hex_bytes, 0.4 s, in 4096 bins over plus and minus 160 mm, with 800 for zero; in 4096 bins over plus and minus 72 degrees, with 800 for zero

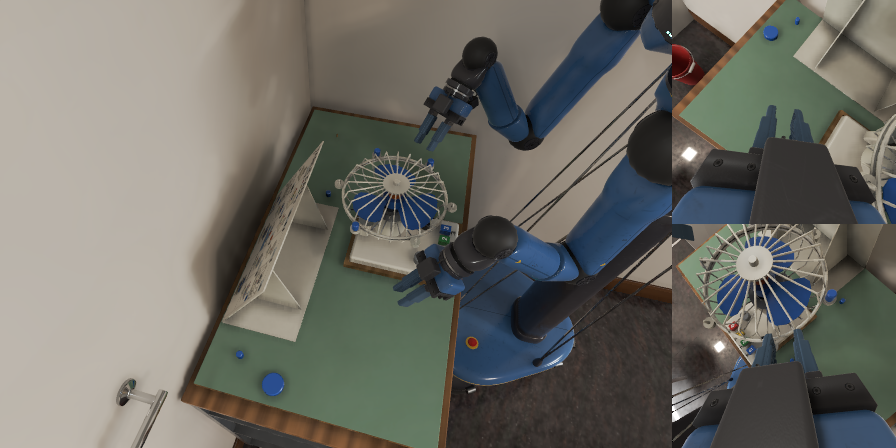R 222 717 737, -46 77 -44, -70 0 72, 28. L 141 781 361, -63 77 -14, -21 0 98, 23. Base. Camera 1806, 0 82 57, 100 0 0

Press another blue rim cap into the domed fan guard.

725C81A977B3774860B46800800800800800800C15800800800
